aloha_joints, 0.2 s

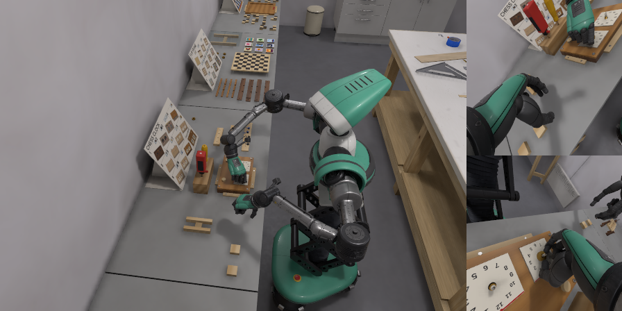R joints 93 25 -101 81 126 -67 -81, 449 3 903, 1 -1 -100, -58 82 -2, 5, tips 13 32 106, 19 60 108, 6 44 65, -9 40 58, -21 40 53. L joints 52 99 -49 137 81 -49 20, 392 268 994, 0 0 -100, -91 42 0, 44, tips 15 -17 124, 24 -77 125, 7 -77 125, -10 -40 66, -21 -39 59. Torso joints 270. Base. Camera 334 1165 2155, 9 -73 -68, -99 -13 1
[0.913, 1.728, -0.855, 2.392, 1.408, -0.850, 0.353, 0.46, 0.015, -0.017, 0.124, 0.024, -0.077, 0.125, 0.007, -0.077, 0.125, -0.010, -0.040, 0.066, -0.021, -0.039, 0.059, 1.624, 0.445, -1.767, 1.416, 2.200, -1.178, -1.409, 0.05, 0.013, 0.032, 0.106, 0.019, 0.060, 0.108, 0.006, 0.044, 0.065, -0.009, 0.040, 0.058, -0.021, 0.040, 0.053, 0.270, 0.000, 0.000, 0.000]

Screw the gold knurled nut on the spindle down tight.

[0.914, 1.730, -0.854, 2.397, 1.405, -0.851, 0.359, 0.46, 0.015, -0.018, 0.124, 0.024, -0.076, 0.125, 0.007, -0.077, 0.125, -0.010, -0.040, 0.065, -0.021, -0.039, 0.060, 1.633, 0.527, -1.782, 1.532, 2.154, -1.038, -1.229, 0.00, 0.019, 0.038, 0.103, 0.020, 0.052, 0.104, 0.006, 0.044, 0.063, -0.010, 0.041, 0.057, -0.021, 0.041, 0.052, 0.270, 0.000, 0.000, -0.001]
